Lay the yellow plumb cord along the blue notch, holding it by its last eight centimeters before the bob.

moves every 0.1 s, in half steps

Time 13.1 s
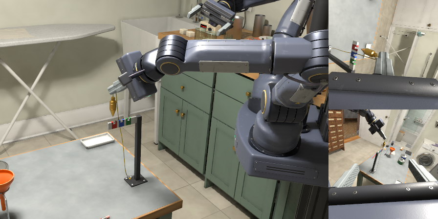C524 R536567574445522419418464545110e642536639 L469594485436559550456419539000e583552438

hold
hold
hold
hold
hold
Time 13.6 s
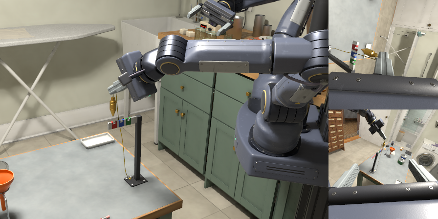C524 R536567574445522419418464545110e642536639 L469594485436559550456419539000e583552438

hold
hold
hold
hold
hold
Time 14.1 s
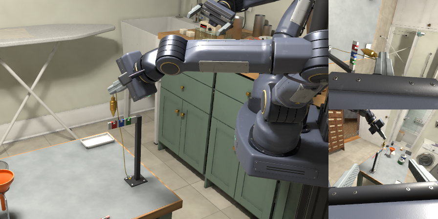C524 R536567574445522419418464545110e642536639 L469594485436559550456419539000e583552438

hold
L506498497
L511498492e509512489
L516500484e515524480
L519502477e519532475
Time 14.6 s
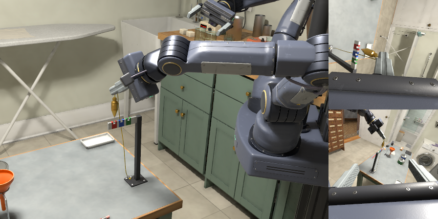C524 R536567574445522419418464545110e642536639 L471594483436559550456419539000e584554436

L519506475e519534475
L520508473e518538473
L520512473e520542473
L522514471e520546473
L526522468e522554471
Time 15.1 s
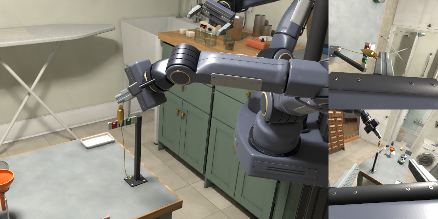C524 R536567574445522419418464545110e642536639 L476597476436559550456419539000e589564429

L528530466e524560470
L529548464e528566472
L530560466
L528572472
L522576483
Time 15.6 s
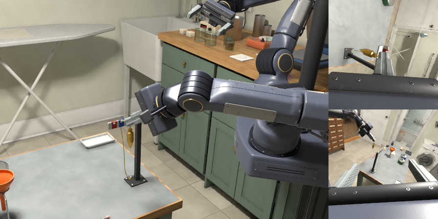C524 R536567574445522419418464545110e642536639 L482610467436558550456419539000e597579423

L514584498
L505584509
L497582525
L489574536
L480562545
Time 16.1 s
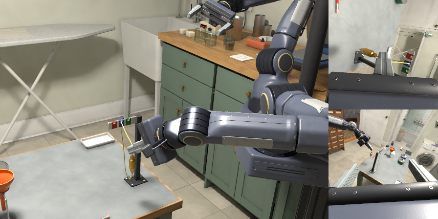C524 R536567574445522419418464545110e642536639 L483631470436558550456419539000e595588420

L477554552
L475536550
L476524546
L475512540
L480506533
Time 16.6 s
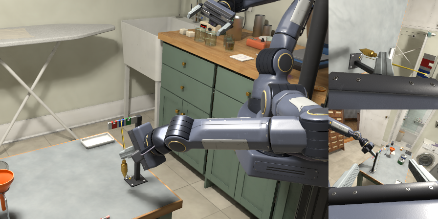C524 R536567574445522419418464545110e642536639 L477640481436559550456419539000e582586421

L485502524
L490500517
hold
hold
hold
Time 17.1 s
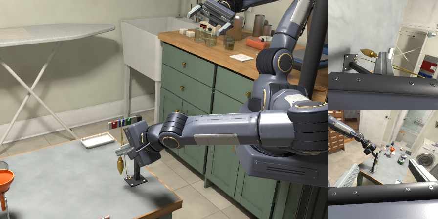C524 R536567574445522419418464545110e642536639 L474641485436559550456419539000e578583422

hold
hold
hold
hold
hold
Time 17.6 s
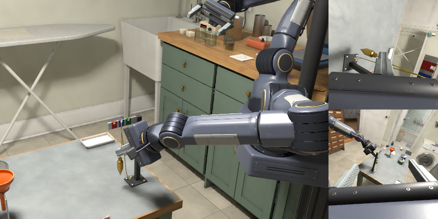C524 R536567574445522419418464545110e642536639 L474641485436559550456419539000e578583422

hold
L502498502500500500536
hold
hold
hold
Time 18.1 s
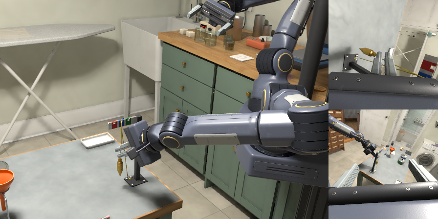C524 R536567574445522419418464545110e642536639 L474641485436559550456419539013e578583422

hold
hold
hold
L503498495
L508496487
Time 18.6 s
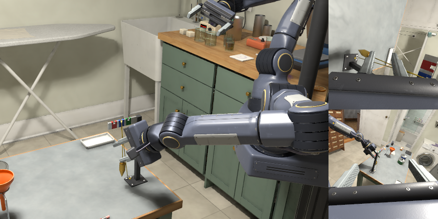C524 R536567574445522419418464545110e642536639 L474641485436559550456419539036e578584422

L520490471
L533484459
L545474447
L553468442
L553466446
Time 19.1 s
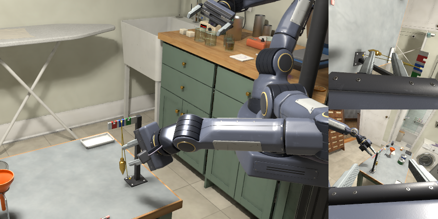C524 R536567574445522419418464545110e642536639 L483636474436559550456419539036e593588420

L546468455
L532474469
L522482481
L511490490
hold
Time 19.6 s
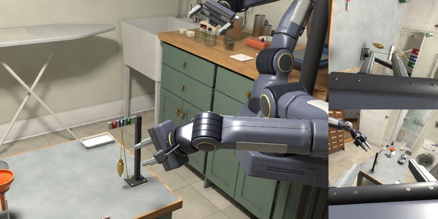C524 R536567574445522419418464545110e642536639 L490631466436559550456419539036e604589421

hold
hold
L502500502
hold
hold
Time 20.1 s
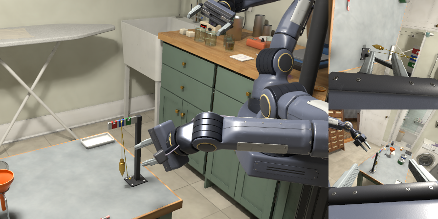C524 R536567574445522419418464545110e642536639 L491631466436559550456419539036e604589421

hold
hold
hold
hold
hold
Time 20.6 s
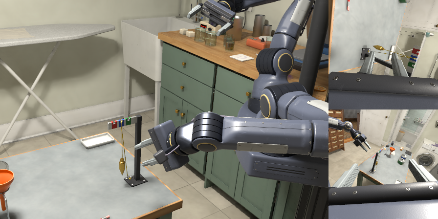C524 R536567574445522419418464545110e642536639 L491631466436559550456419539036e604589421

hold
hold
hold
hold
hold
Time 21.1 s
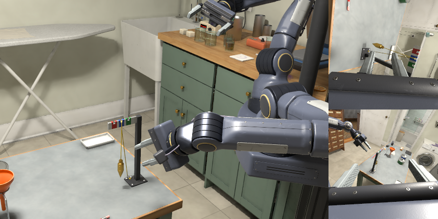C524 R536567574445522419418464545110e642536639 L491631466436559550456419539036e604589421

hold
hold
hold
hold
hold
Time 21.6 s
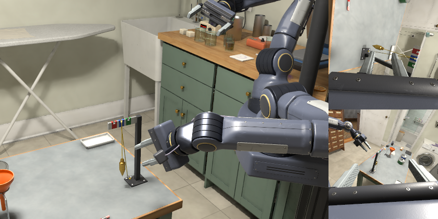C524 R536567574445522419418464545110e642536639 L491631466436559550456419539036e604589421

hold
hold
hold
hold
hold
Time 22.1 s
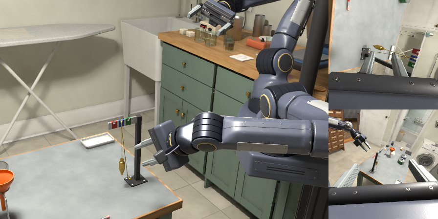C524 R536567574445522419418464545110e642536639 L491631466436559550456419539036e604589421

hold
hold
hold
hold
hold
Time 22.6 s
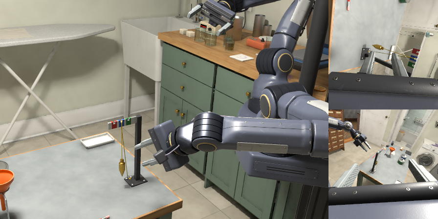C524 R536567574445522419418464545110e642536639 L491631466436559550456419539036e604589421

done
